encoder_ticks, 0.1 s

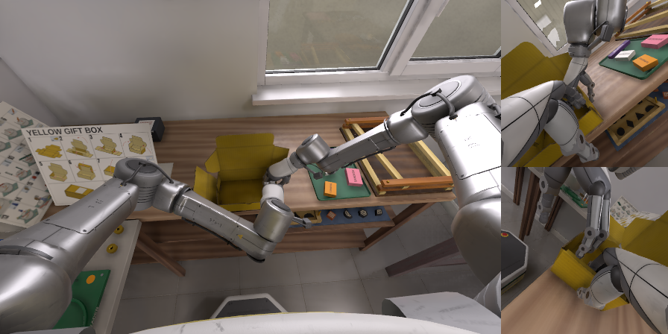R joints 76 47 -127 87 5 24 52, 557 -138 24, 1 6 -100, -10 99 6, 3, tips 18 44 132, 24 64 135, 6 63 134, -11 62 130. L joints 60 14 -102 113 9 -95 114, 453 -115 77, 14 -4 -99, -98 13 -14, 88, tips 10 0 134, 24 -104 135, 7 -103 136, -11 -103 131. Torso joints 810. Base. Camera 126 -6 703, 63 -5 -78, -8 -100 0
2918,2582,604,3035,2106,2319,2636,3,18,44,132,24,64,135,6,63,134,-11,62,130,2731,2210,893,3337,2145,963,3345,88,10,0,134,24,-104,135,7,-103,136,-11,-103,131,810,0,0,2048

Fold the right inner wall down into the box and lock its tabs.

2918,2579,603,3030,2108,2325,2638,0,10,71,119,22,46,127,6,55,130,-11,59,129,2723,2210,895,3306,2178,996,3330,86,11,0,134,25,-102,135,7,-102,135,-11,-103,131,809,0,0,2048
